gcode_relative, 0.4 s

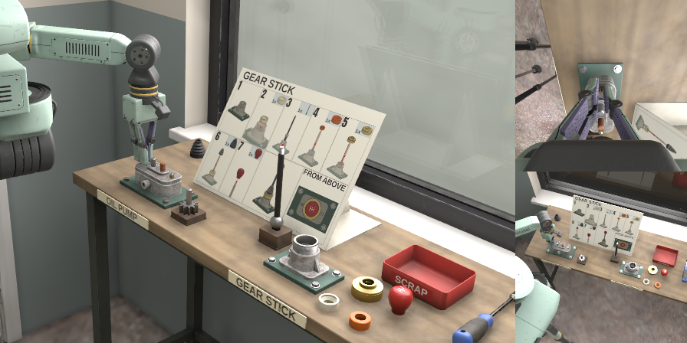R 557 153 74, 0 0 -100, 99 16 0, 8. Base. Camera -100 -1219 700, 53 75 -40, 82 -56 5

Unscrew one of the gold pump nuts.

G91 G1 X-0.3 Y-0.2 Z-0.3 A-0.1 B0.0 C-40.6 S21.3
